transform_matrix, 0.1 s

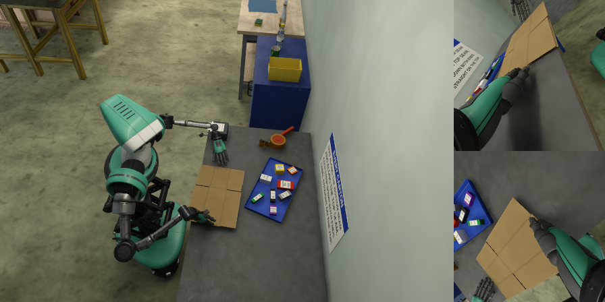R 435 -141 902, 22 90 -37, 33 -42 -84, 31, tips 56 104 74, 27 143 97, 4 155 100, -18 146 96, -40 122 86. L 451 339 752, 15 -13 -98, -28 94 -17, 30, tips 55 -104 74, 27 -145 95, 4 -153 102, -17 -145 97, -39 -120 89. Base. Camera 576 -1039 2457, -4 65 -76, 100 9 3
right matrix: 0.917 0.331 0.224 0.435 -0.068 -0.424 0.903 -0.141 0.393 -0.843 -0.366 0.902; gripper: 0.031; thumb: 0.056 0.104 0.074; index: 0.027 0.143 0.097; middle: 0.004 0.155 0.100; ring: -0.018 0.146 0.096; little: -0.040 0.122 0.086
left matrix: -0.947 -0.280 0.155 0.451 -0.301 0.944 -0.133 0.339 -0.109 -0.173 -0.979 0.752; gripper: 0.030; thumb: 0.055 -0.104 0.074; index: 0.027 -0.145 0.095; middle: 0.004 -0.153 0.102; ring: -0.017 -0.145 0.097; little: -0.039 -0.120 0.089
base: 0.000 0.000 0.000

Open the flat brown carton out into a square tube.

right matrix: 0.919 0.334 0.212 0.438 -0.066 -0.399 0.915 -0.138 0.390 -0.854 -0.344 0.927; gripper: 0.027; thumb: 0.056 0.104 0.075; middle: 0.004 0.147 0.108; ring: -0.017 0.142 0.101; little: -0.040 0.124 0.084
left matrix: -0.949 -0.282 0.138 0.448 -0.297 0.949 -0.103 0.331 -0.102 -0.139 -0.985 0.748; gripper: 0.029; index: 0.027 -0.144 0.096; middle: 0.006 -0.150 0.105; ring: -0.018 -0.144 0.098; little: -0.040 -0.123 0.085
base: 0.000 0.000 0.001
